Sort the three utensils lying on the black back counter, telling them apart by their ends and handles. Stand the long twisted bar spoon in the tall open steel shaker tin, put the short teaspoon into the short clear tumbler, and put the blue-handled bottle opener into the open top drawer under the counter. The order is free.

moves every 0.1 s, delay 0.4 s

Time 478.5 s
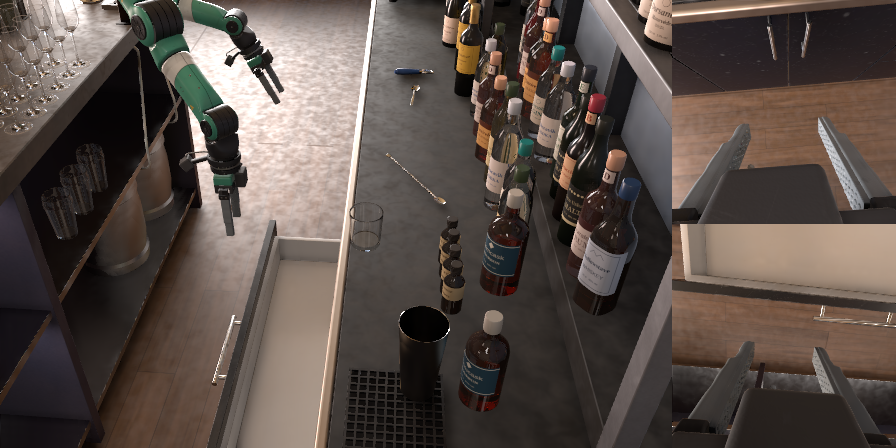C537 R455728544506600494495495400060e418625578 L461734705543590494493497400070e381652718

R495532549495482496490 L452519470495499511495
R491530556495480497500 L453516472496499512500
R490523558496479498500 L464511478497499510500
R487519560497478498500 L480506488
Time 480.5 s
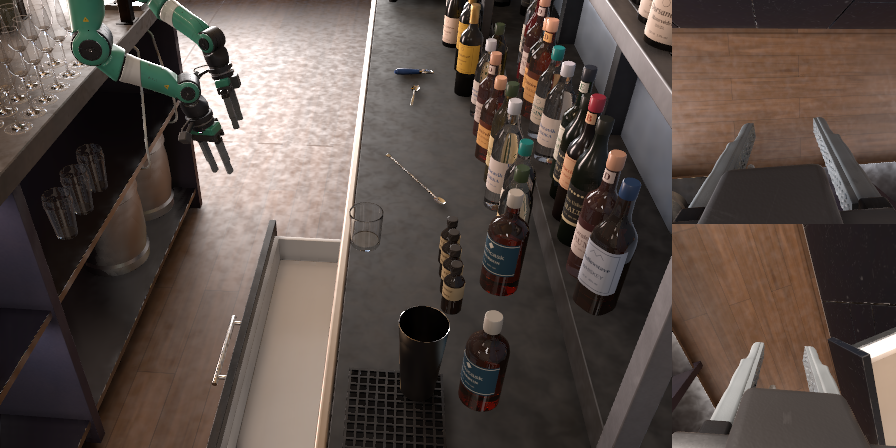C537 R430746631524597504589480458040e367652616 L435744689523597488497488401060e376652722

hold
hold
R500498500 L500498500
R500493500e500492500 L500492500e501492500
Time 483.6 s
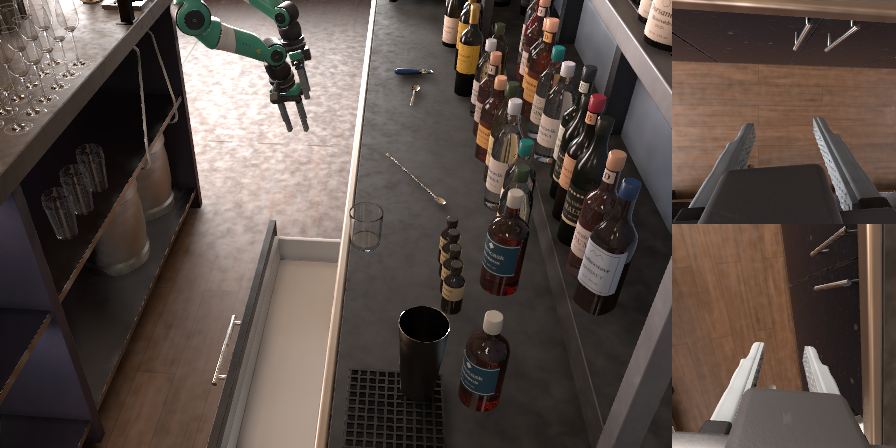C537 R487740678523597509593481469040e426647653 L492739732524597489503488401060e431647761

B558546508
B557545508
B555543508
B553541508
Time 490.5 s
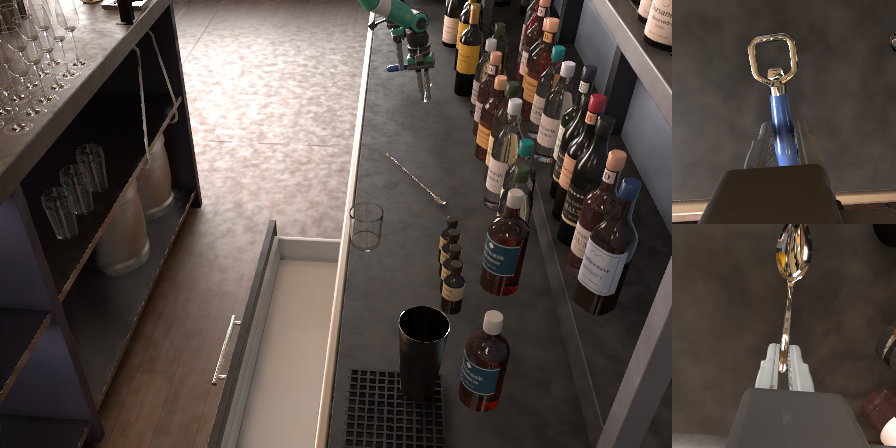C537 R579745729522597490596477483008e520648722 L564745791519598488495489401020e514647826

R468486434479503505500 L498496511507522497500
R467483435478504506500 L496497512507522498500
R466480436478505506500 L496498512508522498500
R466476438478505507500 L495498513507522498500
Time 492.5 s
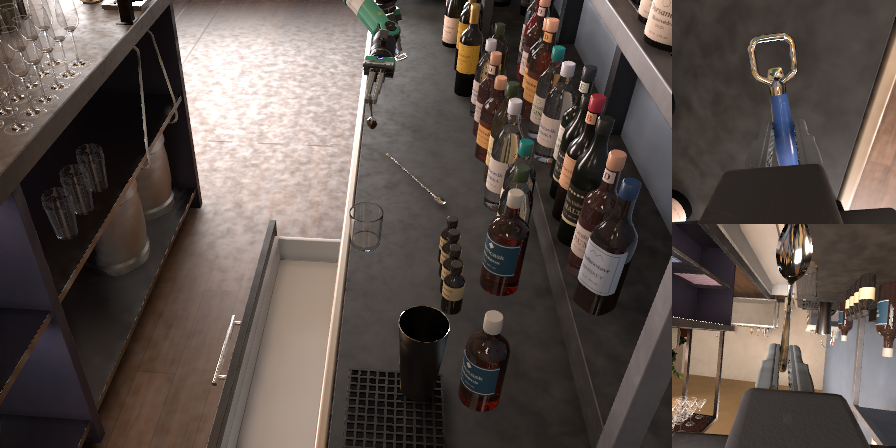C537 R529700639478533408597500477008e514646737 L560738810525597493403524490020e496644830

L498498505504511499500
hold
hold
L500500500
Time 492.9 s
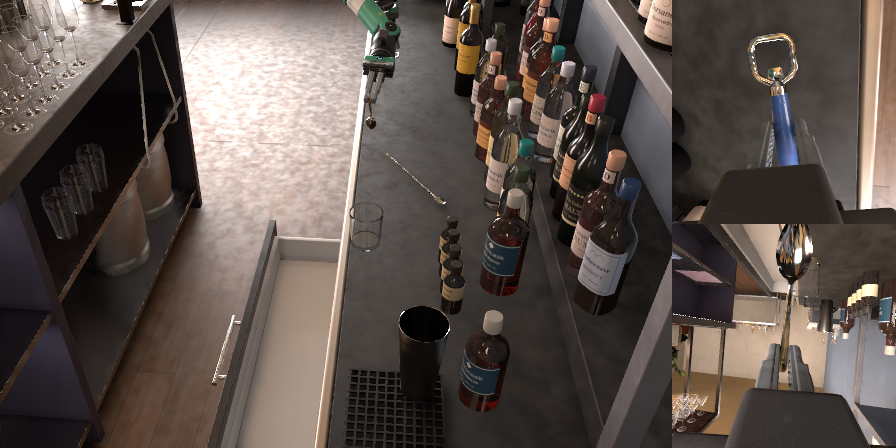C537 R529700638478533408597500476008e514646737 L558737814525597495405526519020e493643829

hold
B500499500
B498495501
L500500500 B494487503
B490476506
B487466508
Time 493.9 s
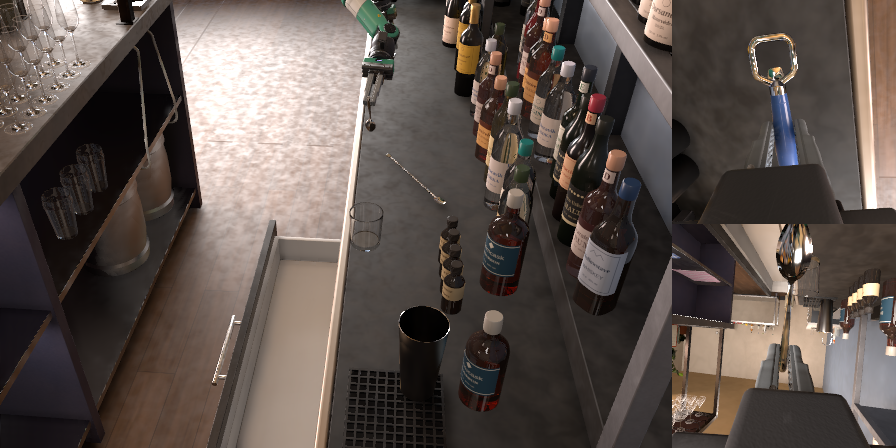C537 R528700632479533408597500478008e511646727 L555736808525597495405526520020e489643819

B475437515
B475436515
B475436516
B476437515
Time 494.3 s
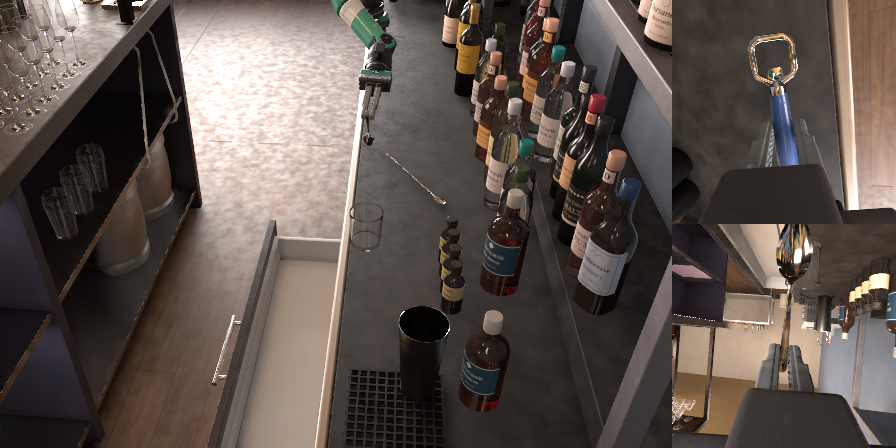C537 R526700610482533407598500481008e505646704 L547736787525597496405526517020e480643794

B477440514
B479446513
B481452512
B484460510
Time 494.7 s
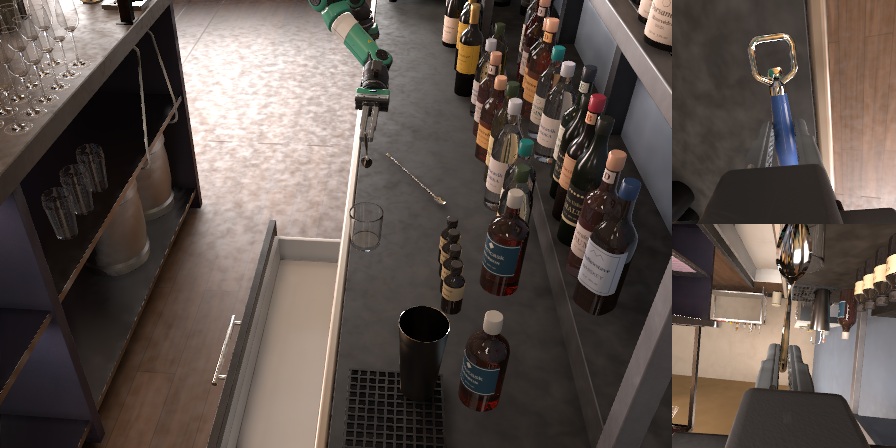C537 R525700579487533406599500486008e500646675 L536737757526597497404526512020e470643765

B488468508
B492478506
B495488503
hold
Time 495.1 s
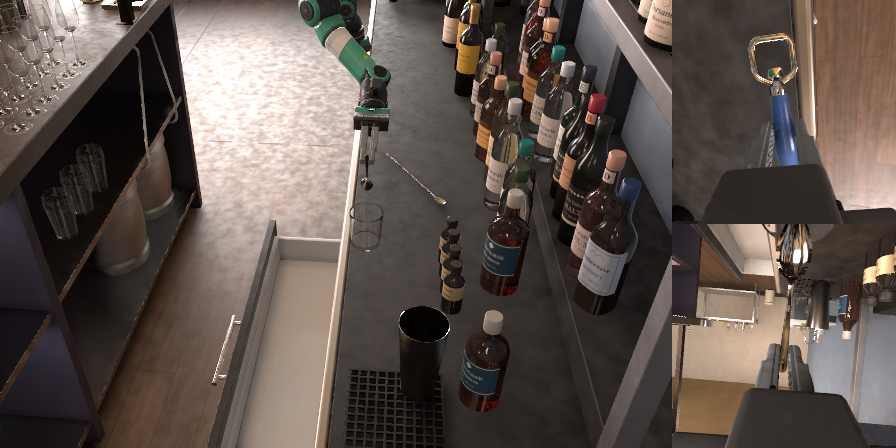C537 R525700558490533406599500490008e496646653 L530737736526597498404526508020e463643741

hold
hold
hold
hold
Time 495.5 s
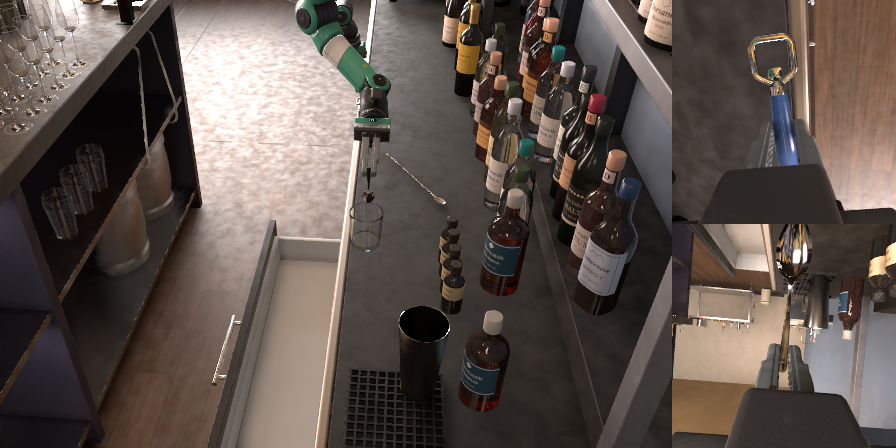C537 R525700551491533406600500491008e496646646 L528737730526597499404526507020e462643734

R500512500502500500500
R499526499503500500500
R498538499505500500500
R498544499506501499500
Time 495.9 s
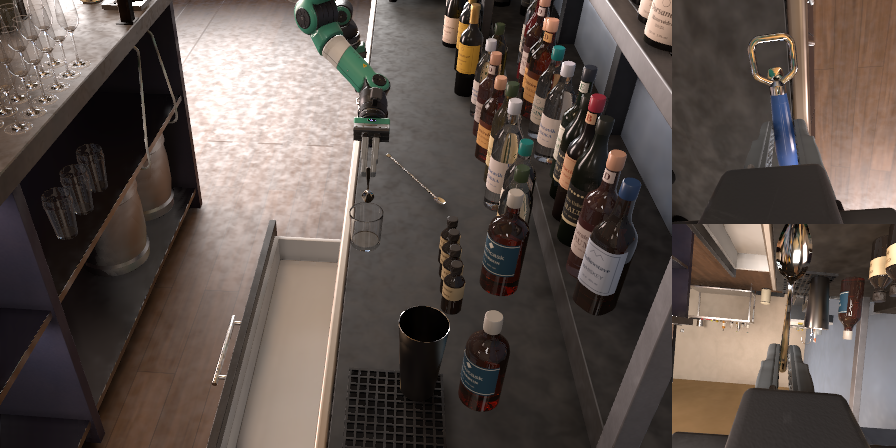C537 R525700552491533406600500491008e496646647 L528737730526597499404526507020e462643735

R498546500507501499500
R499544500508501499500
R499539501508500500500
R499533502508500500500
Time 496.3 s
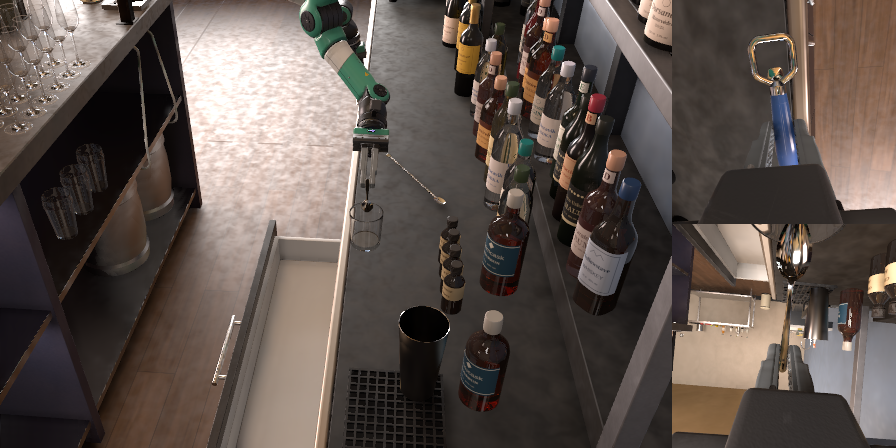C537 R525711551491537407600500491008e500647642 L528737730526597499404526507020e462643735

R499525502507500499500
R500517501505500499500
R500509500
hold
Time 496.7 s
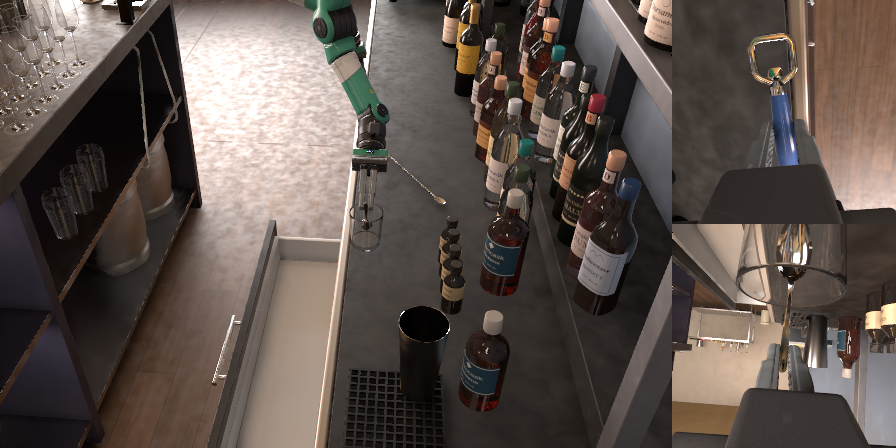C537 R524725551491545411600500490008e508648634 L528736730526597499404526507020e462643735

hold
R500501501
hold
hold
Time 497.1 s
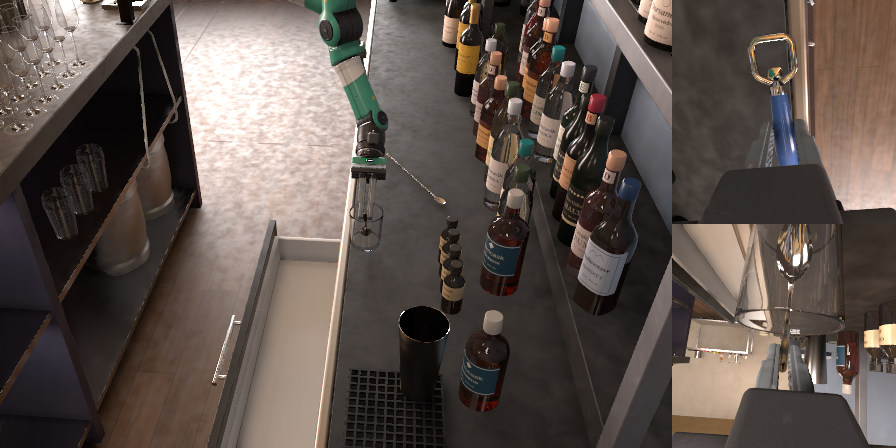C537 R524729552492548413600500490008e510647631 L528737730526597499404526507020e462643735

R500500500500500500522
hold
hold
hold
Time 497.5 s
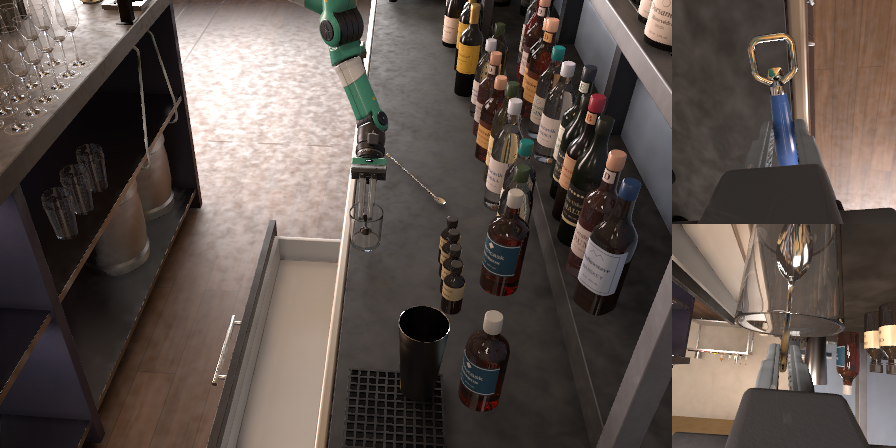C537 R524730552492548413600500490008e511647631 L528737730526597499404526507020e462643735

R500499500
R501495503499500501500
R501490507
R502484513
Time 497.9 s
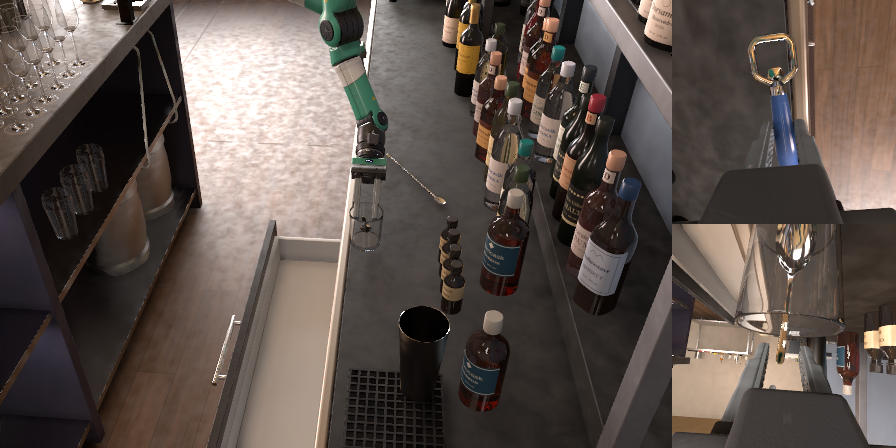C537 R524729552491548413600500490030e511647631 L528737730526597499404526507020e462643735

R502482519500500500500
R505485530504497499500
R508492539508494499503
R512502546513491499500
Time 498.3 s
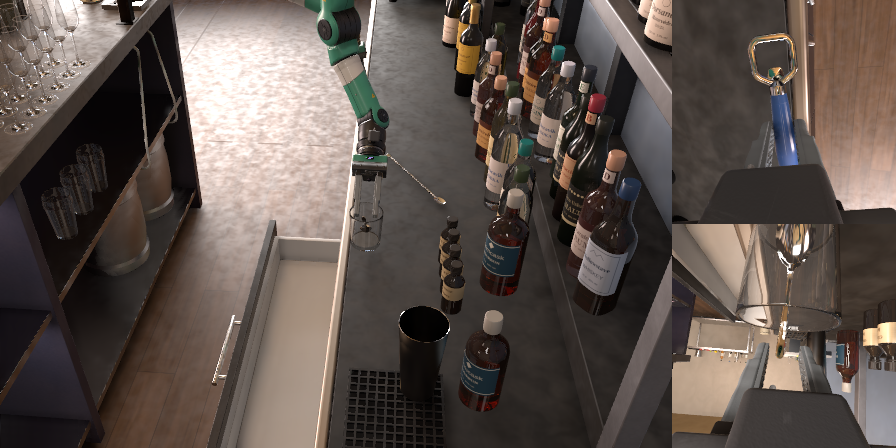C537 R524727554491548413599500490030e507648635 L528737730526597499404526507020e462643735

R516511548515488499505
R518516549517487498500
R518518550518487498500
R519519550519488498500
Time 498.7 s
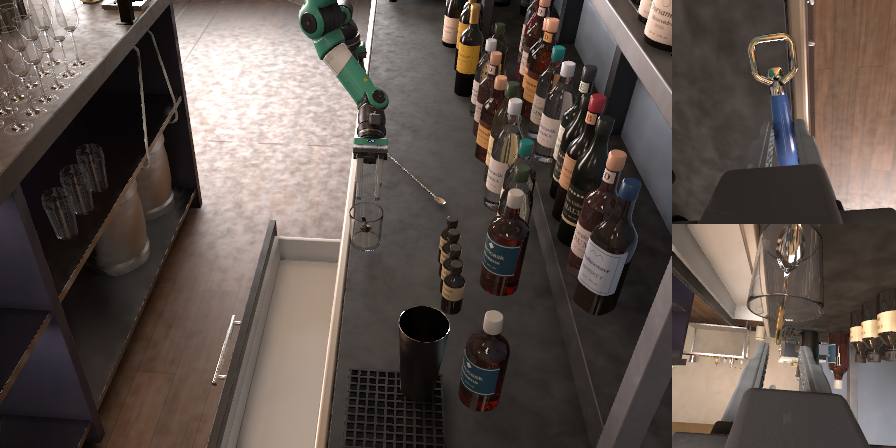C537 R527723566496555417600500496030e495646643 L528737730526597499404526507020e462643735

R519519550519488499505
R519518550519488499500
R519517551519488499500
R519516553520488500500
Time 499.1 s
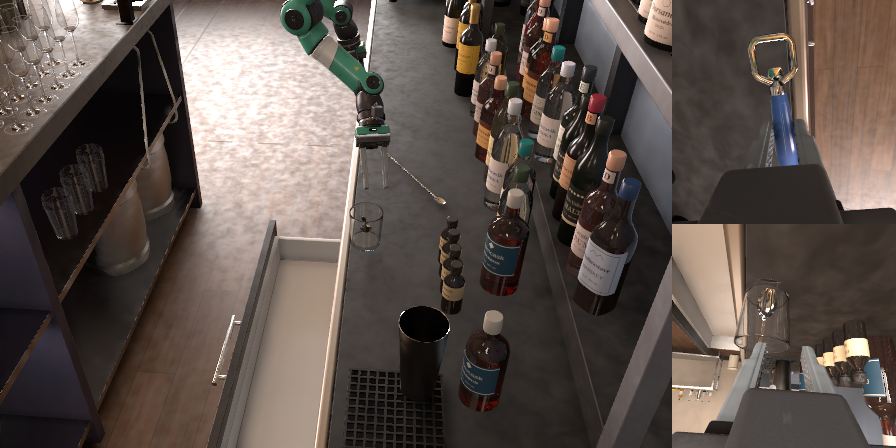C537 R533729584509571430599497511035e485644642 L528737730526597499404526507020e462643735

R519515555520488500500
R518514557520488500500
R518512558520488500500
R517510560520488500500
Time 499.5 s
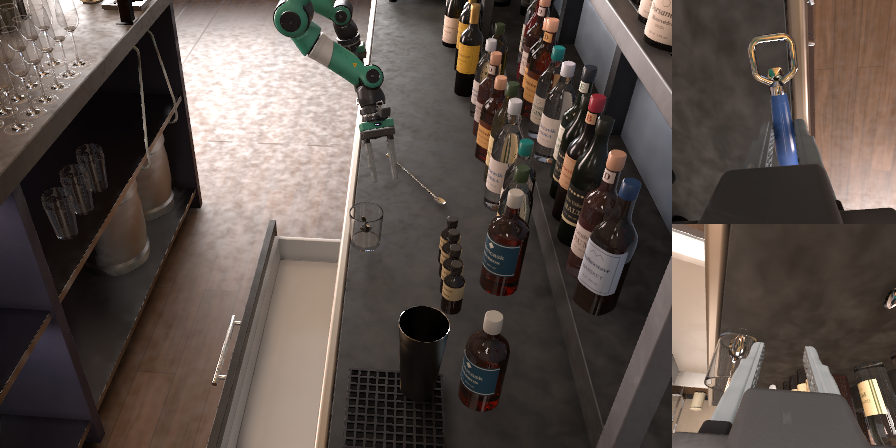C537 R540735602519585450597493524040e482643637 L528737730526597499404526507020e462643735

R517508562520489501500
R516505564520489501500
R516503564519489502500
R513501560517490502500
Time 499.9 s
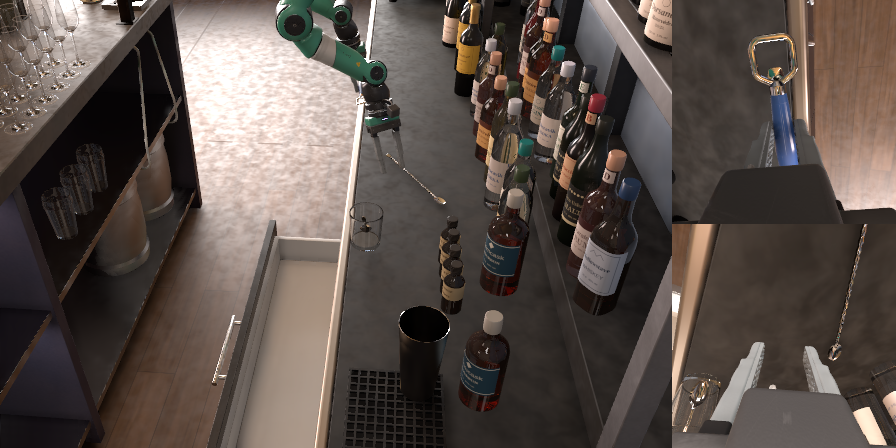C537 R546739622524594474592486535040e484644632 L528737730526597499404526507020e462643735

R512499552515491502500
R507499534
R504500516505497501500
hold
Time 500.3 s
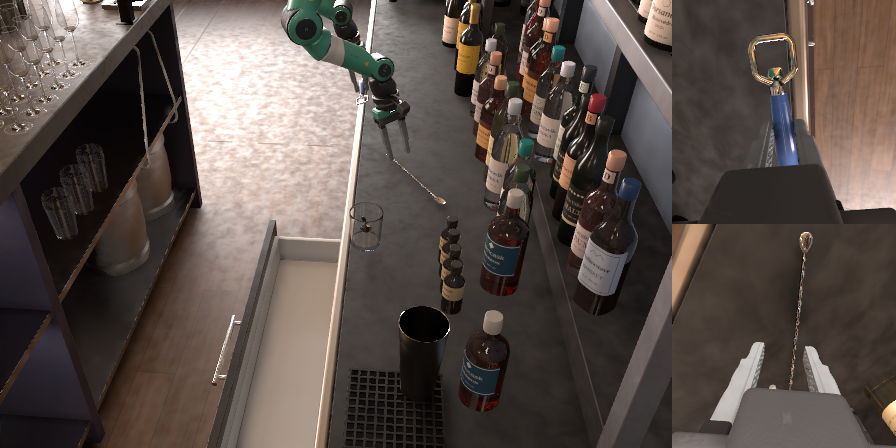C537 R552740644524597499587479544040e489645629 L528737730526597499404526507020e462643735

hold
R500500499
hold
R500502500500501501500
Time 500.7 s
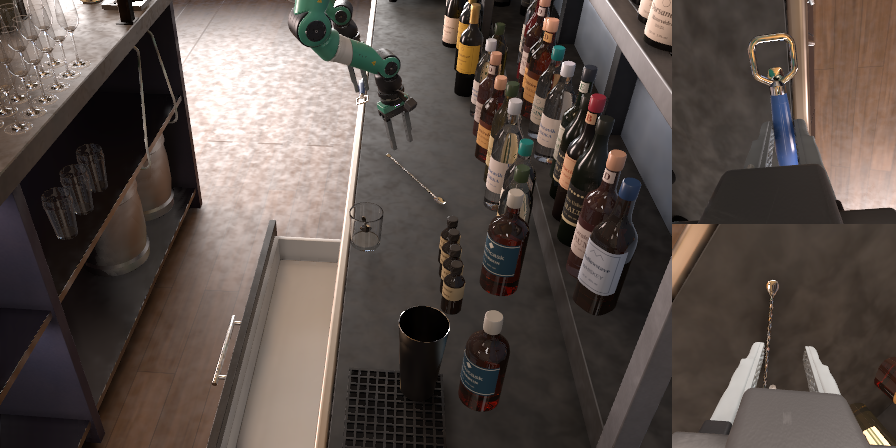C537 R554740652523597508585476546040e492646629 L528737730526597499404526507020e462643735

R499512499498501504500
R499523499497500508500
R499530498496500511500
R499531499496500513500
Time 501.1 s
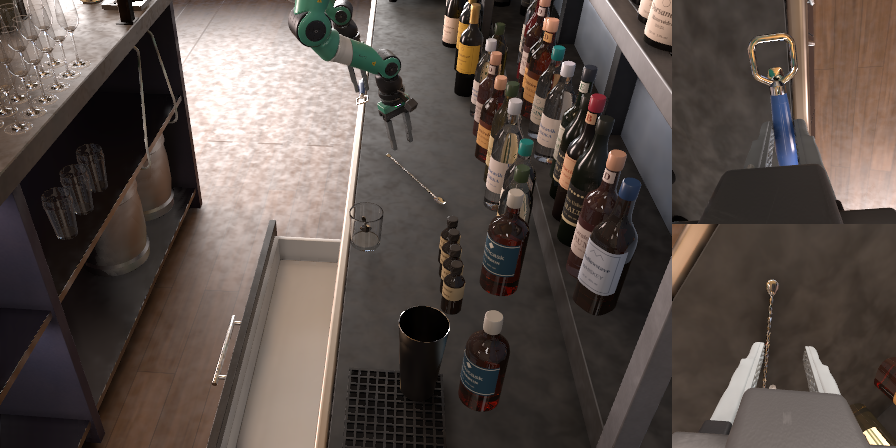C537 R554740652522597508586477546040e492646629 L528737730526597499404526507020e462643735

R498527499496500512500
R498522499496500510500
R497515498497500507500
R498509499498500505500
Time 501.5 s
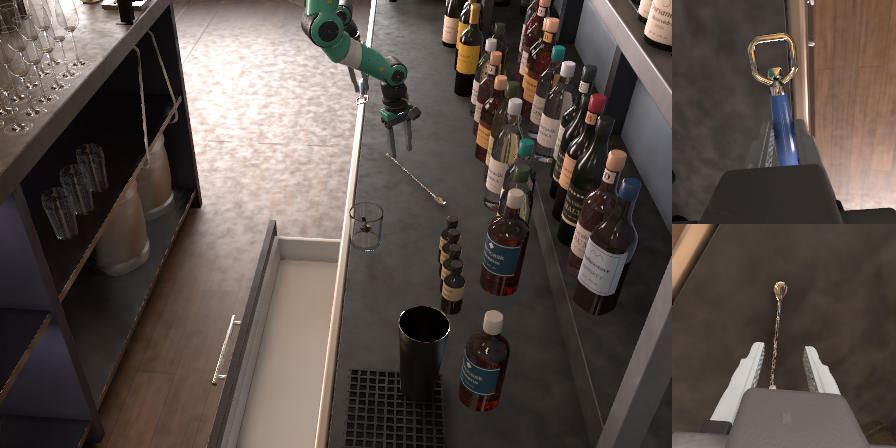C537 R553751652509600504588490547040e503648634 L528737730526597499404526507020e462643735

R498504499
hold
hold
R500501500
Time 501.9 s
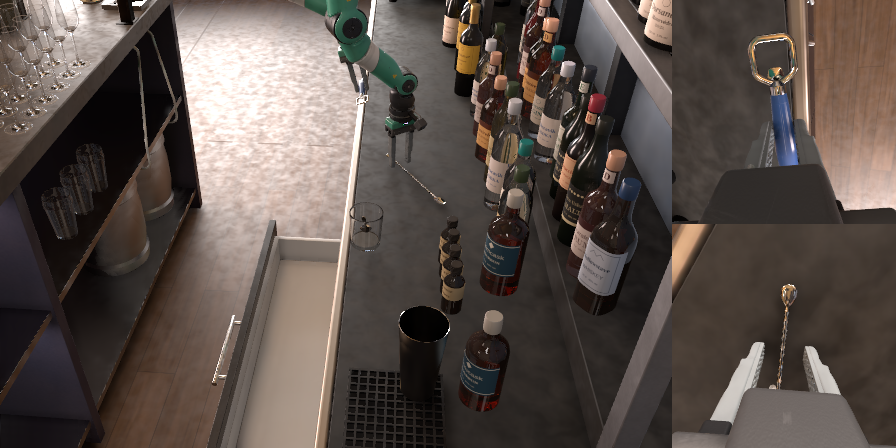C537 R552756651501600501588499547040e515647638 L528737730526597499404526507020e462643735

hold
hold
hold
hold
hold
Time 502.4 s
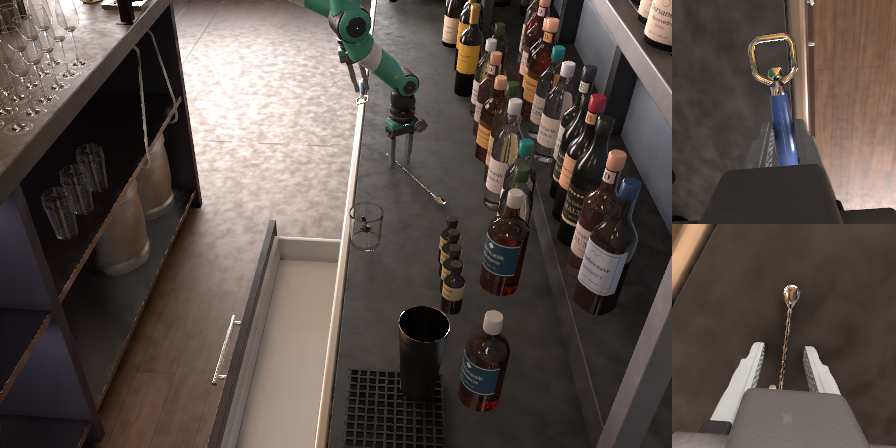C537 R552756651500600500588500547040e516647638 L528737730526597499404526507020e462643735

hold
R501500501
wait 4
R500500500500500500460
hold
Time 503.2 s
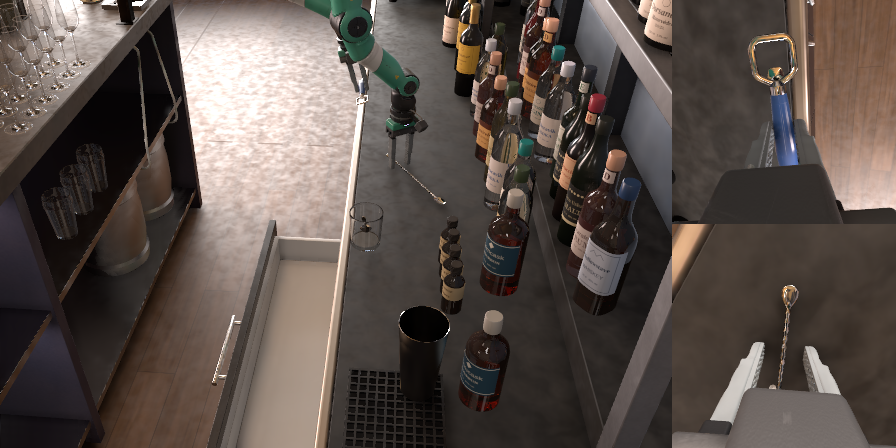C537 R552756651500600500588500547040e516647638 L528737730526597499404526507020e462643735

hold
hold
hold
hold
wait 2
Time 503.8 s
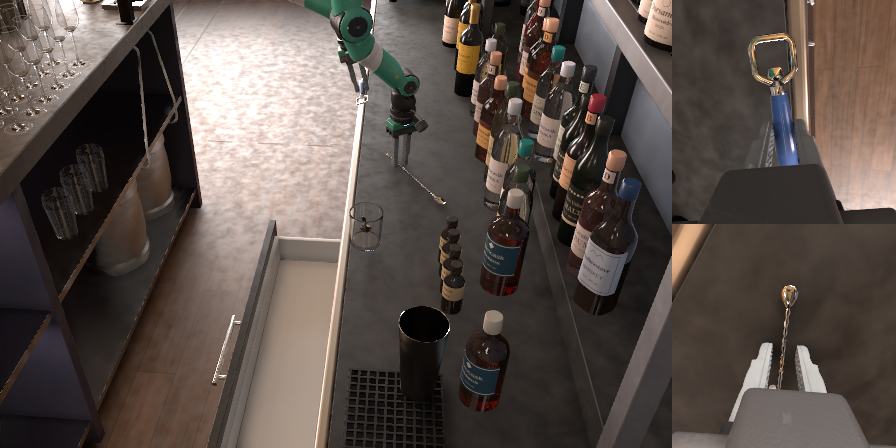C537 R552756651500600500588500547009e517647638 L528737730526597499404526507020e462643735

R500497500
R500493500
R507487503501502498500
R518483508504504493500
R527481512506508489500
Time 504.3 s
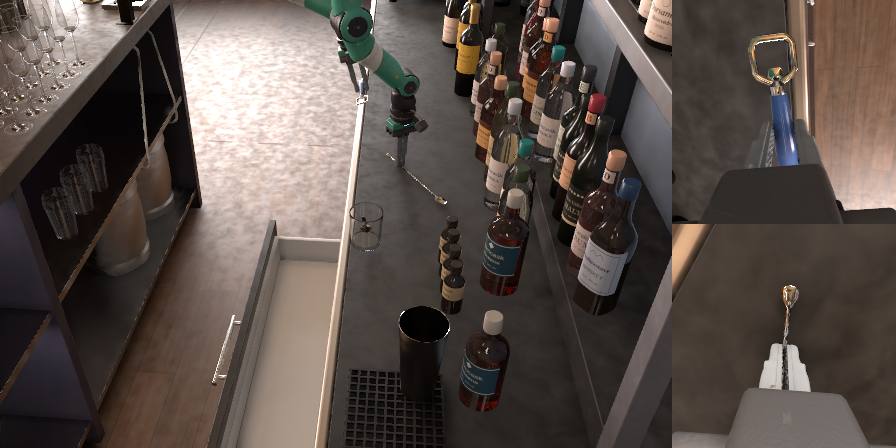C537 R552756651500600500588500547003e516647638 L528737730526597499404526507020e462643735

R529480514508511486500
R528480515510513486500
R524479515511514486500
R522477514512515487500
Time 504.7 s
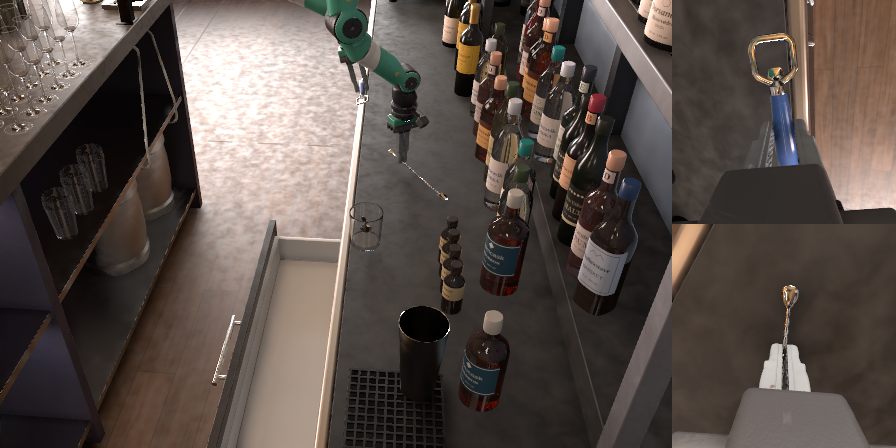C537 R556752653505600503590495544003e511647636 L528737730526597499404526507020e462643735

R520475512512516488500
R518472512513516490500
R517470511514516490500
R516468511514516491500
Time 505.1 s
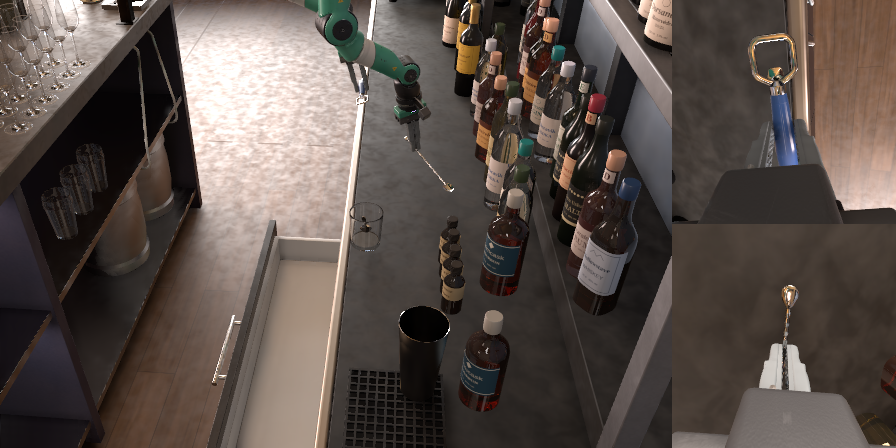C537 R566744658522597512593475528003e505648634 L528737730526597499404526507020e462643735

R515466510514516491500
R514464510515515492500
R514462510516515492500
R514461509516515493500
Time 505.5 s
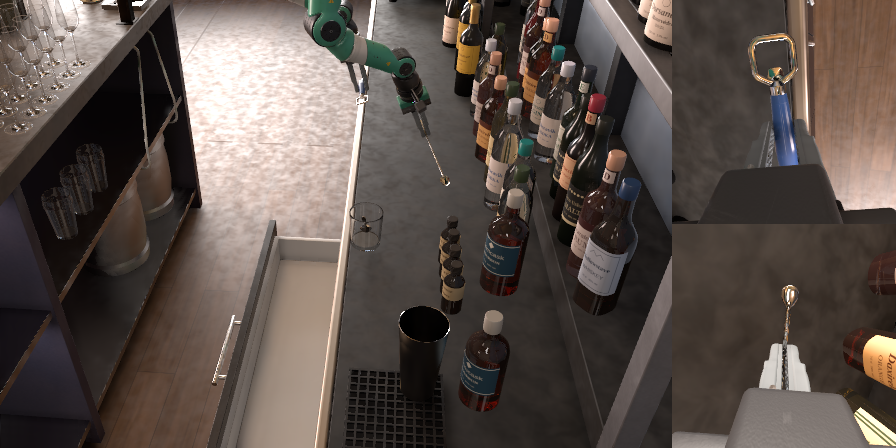C537 R573733663540589522591459501003e498647632 L528737730526597499404526507020e462643735

R514460508516515493500
R513459506516515493500
R514458505516514493500
R513458504516514493500
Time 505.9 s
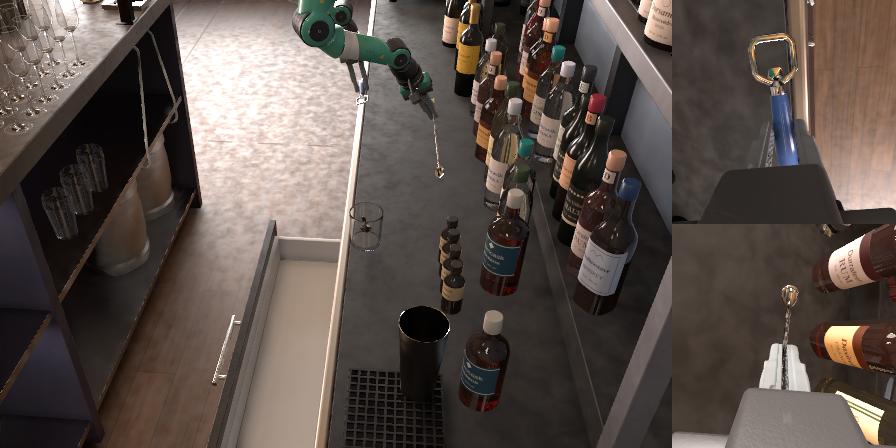C537 R577721666551581528586453479003e492646630 L528737730526597499404526507020e462643735

R514457503517514493500
R513457501517513493500
R513456500518513493500
R512456499518513492500
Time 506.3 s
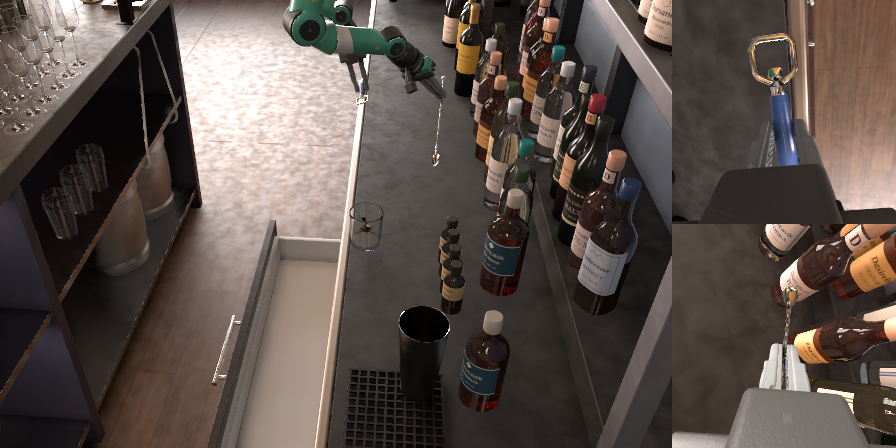C537 R582707668563570533576453454003e488645628 L528737730526597499404526507020e462643735

R512455498518513492500
R511455497518512492500
R512454496518511493500
R511454495519511493500
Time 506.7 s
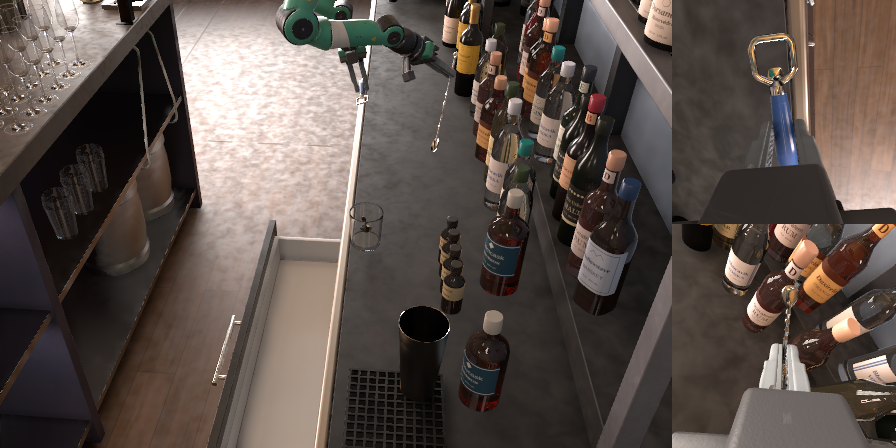C537 R587691668574557535563460433003e484643627 L528737730526597499404526507020e462643735

R511453493519510493500
R511453492519510492500
R511453492519510492500
R510455492518509493500
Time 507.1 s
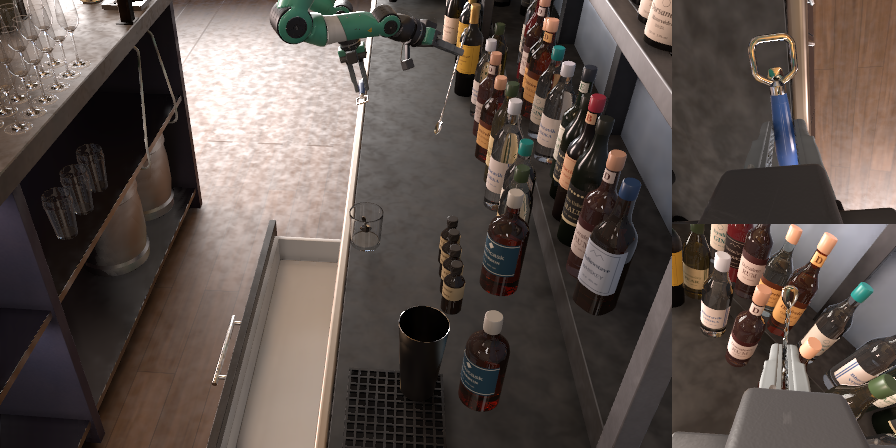C537 R591673667585541534547473416003e481642626 L528737730526597499404526507020e462643735

R509460492517508493500
R506470493513505495500
R504483496
hold
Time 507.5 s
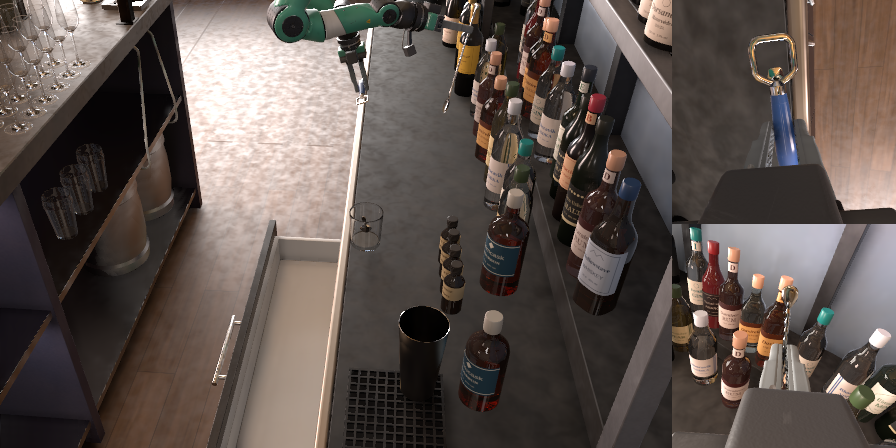C537 R594658664591527532536488407003e480642626 L528737730526597499404526507020e462643735

hold
hold
hold
B499498500
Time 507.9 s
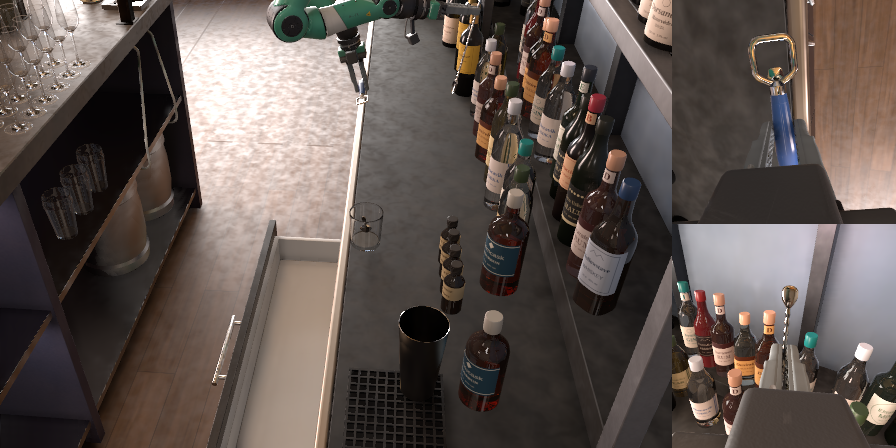C537 R596649662594517530530500405003e480642627 L528737730526597499404526507020e462643735

B497493500
B495487500
B492482500
B490477500
B488471500
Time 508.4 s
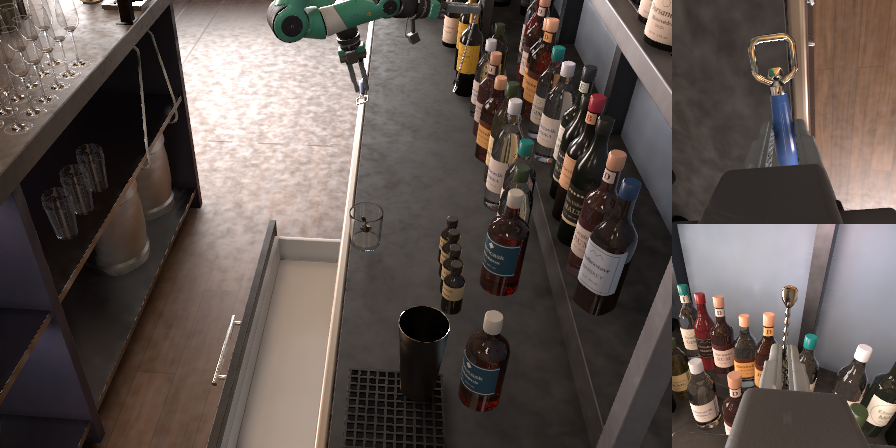C537 R596649661594517530530500405003e480642626 L528736728526597499404526507020e461643733

B486466499
B484462499
B482458500
B480453500
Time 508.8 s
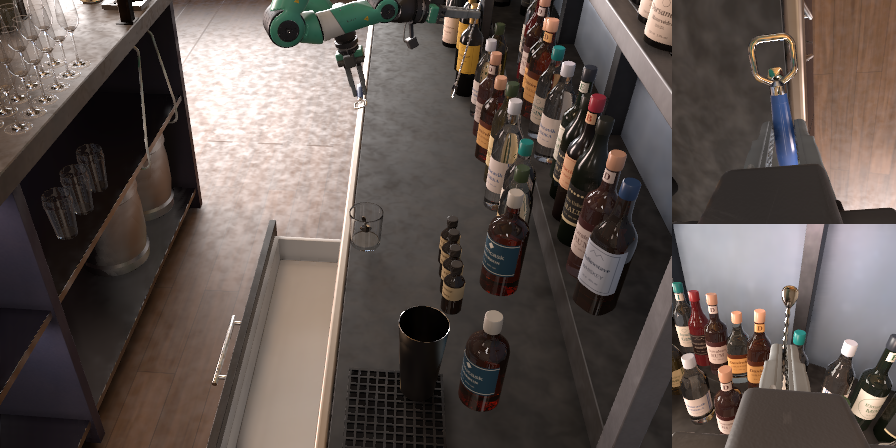C537 R594649649594517530530500405003e478642616 L525736717526597499404526507020e459643723

B479449499
B478446499
B476443500
B474439500
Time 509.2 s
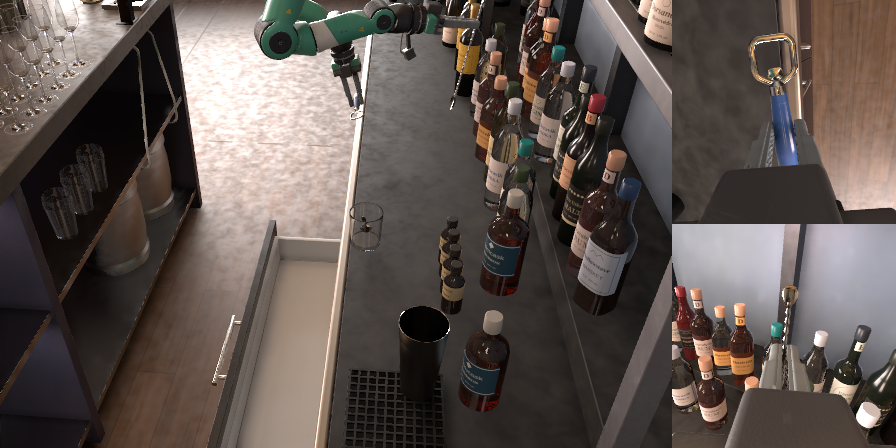C537 R590649632594518529530500405003e474642597 L522736700526597499404526507020e456643705

B473436499
B473435499
B472433499
B471432500
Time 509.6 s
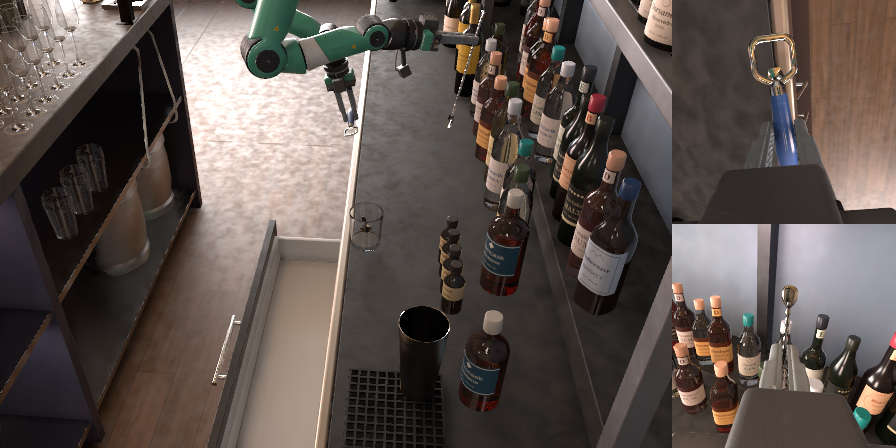C537 R585649607594518529530500405003e468642571 L517736674526597498404526508020e451643679

B471430500
B471430499
B471430499
B470430499
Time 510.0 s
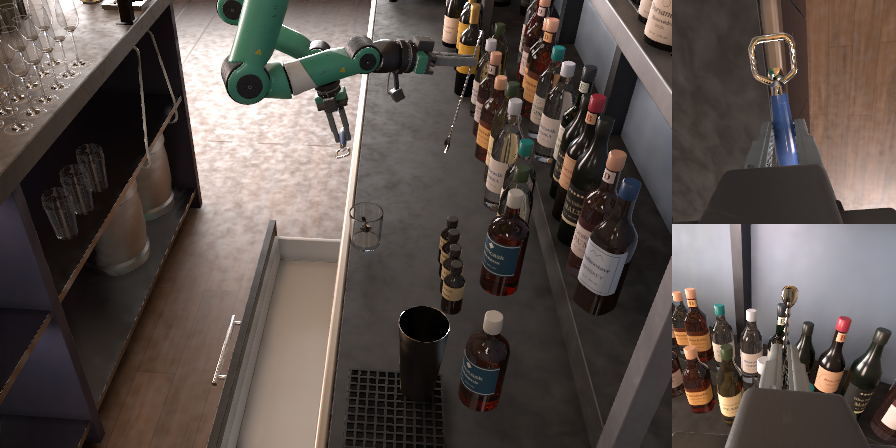C537 R579649576594518529530500404003e462642541 L511737644526597498404526508020e445643649

B471431500
B471432499
B472433499
B473435499
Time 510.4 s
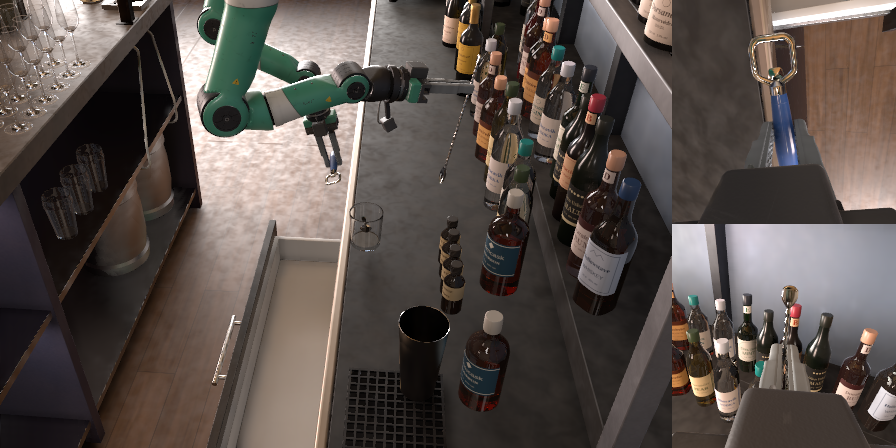C537 R573649544594518529529500404003e456642510 L505736612526597498404526508020e438643617

R500500500 B474438500
B475441500
B476443500
B478446499
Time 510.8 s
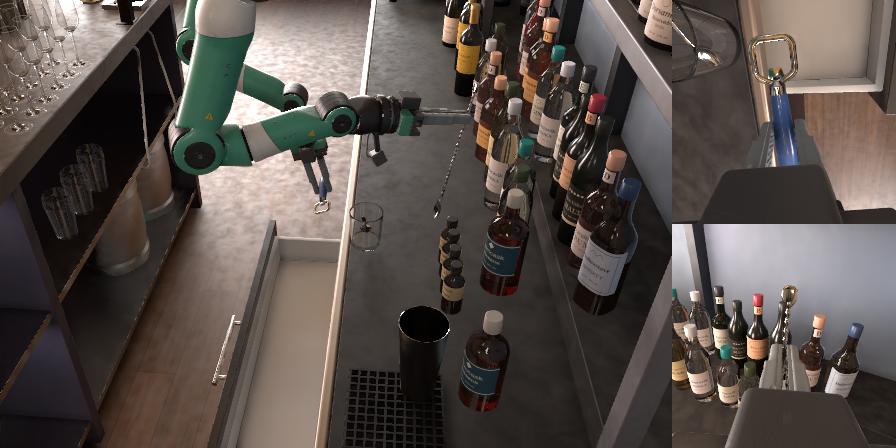C537 R566649514594518529529500404003e449642479 L499737582526597498404526508020e432643587

B479450499
B481455499
B483459500
B485463500
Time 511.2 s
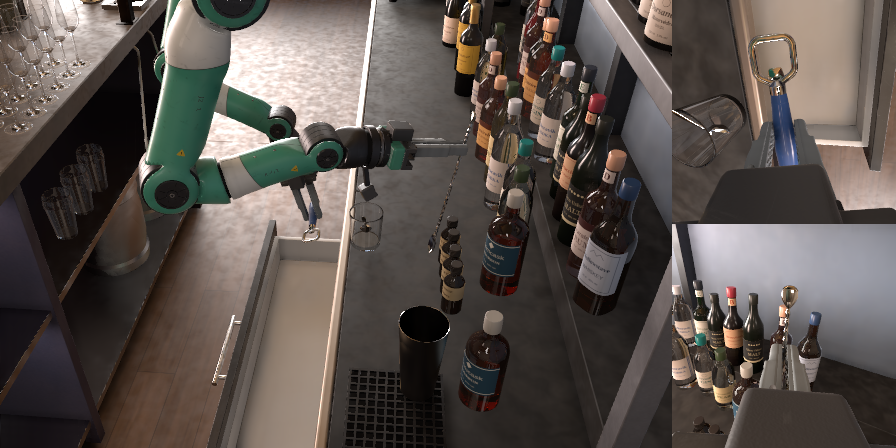C537 R561649488594518529529500404003e444642454 L493737556526597498404526508020e427643561

B486468500
B488473500
B491478500
B493483500
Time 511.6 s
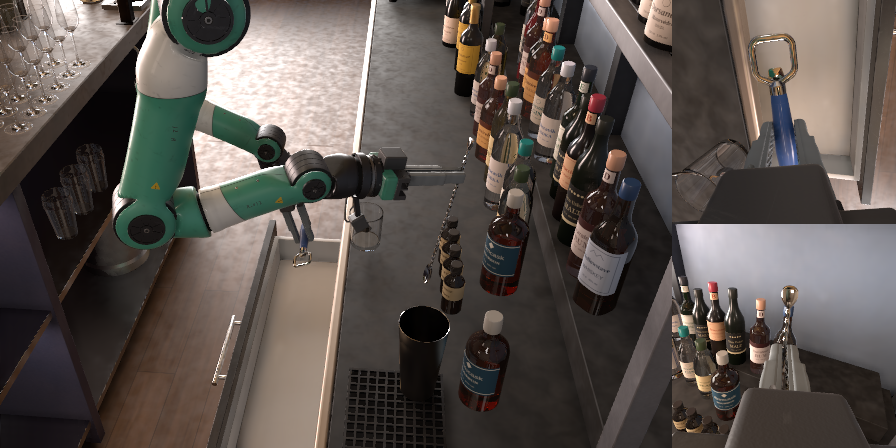C537 R557649467594518529529500404003e440642435 L489737535526597498404526508020e423643542

B495488500
B497494500
hold
hold
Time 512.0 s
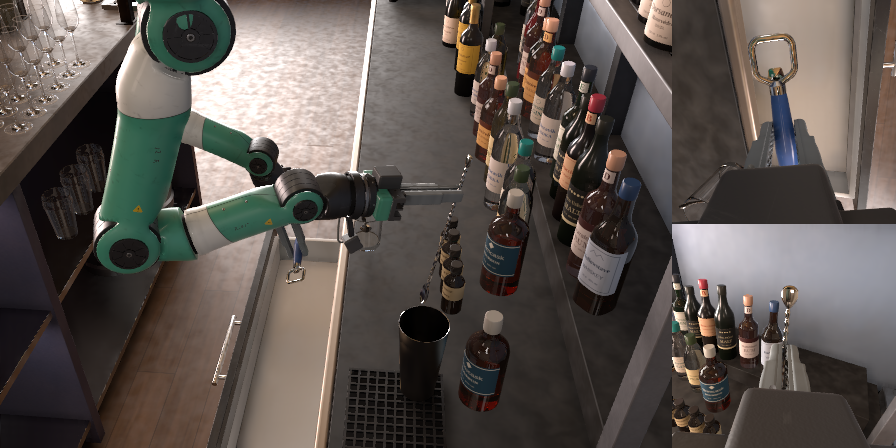C537 R555649458594518529529500404003e438642424 L487737526526597498404526508020e421643532

hold
hold
R500514499
R501528498500501500500
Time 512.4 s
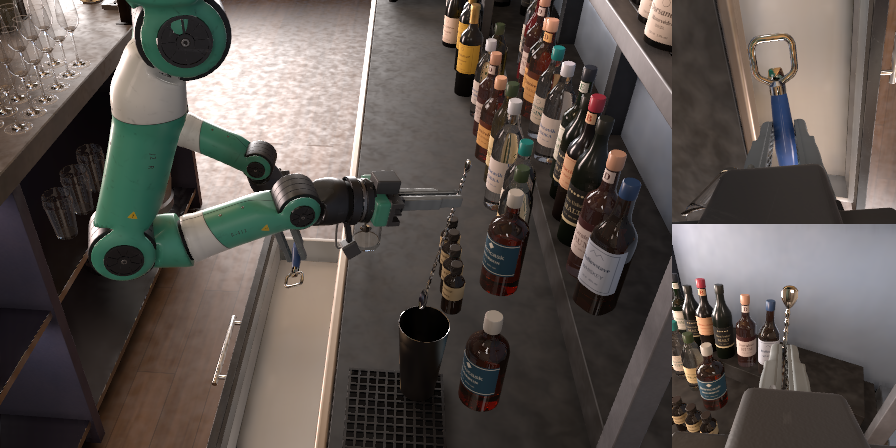C537 R554649457594518529529500404003e437642423 L487737525526597498404526508020e420643530

R502545497
R502552496500502501500
R502551495
R501545495499502502500
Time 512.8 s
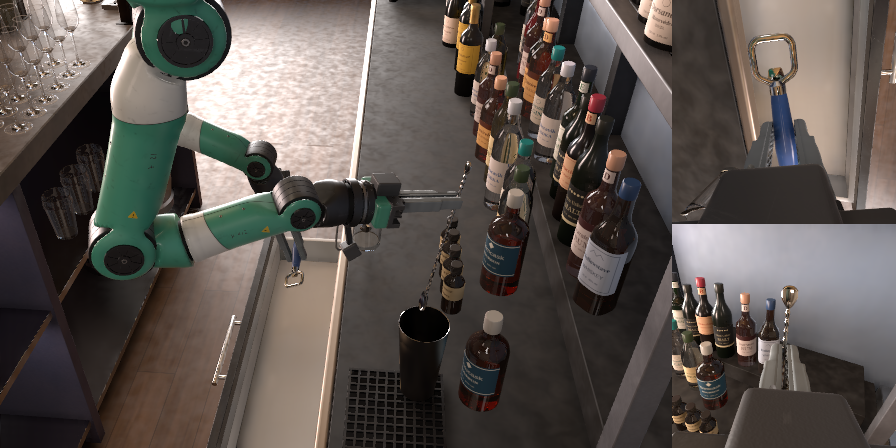C537 R554655456594517528528500404003e437642423 L487737525526597498404526508020e420643530

R501536496
R501531497
R502536499500500502500
R503545500500500504500
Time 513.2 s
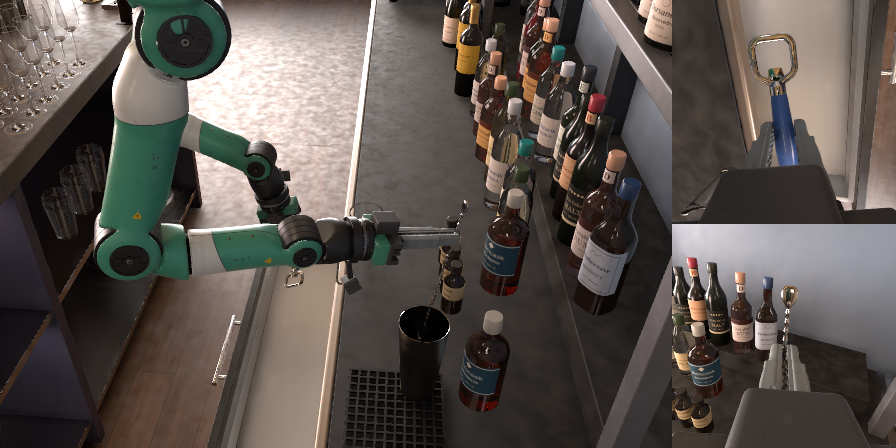C537 R555670455595518526527500404003e439643423 L487737525526597498404526508020e420643530

R504549500499500505500
R504547500499500505500
R503538500499500504500
R502527500499500503500
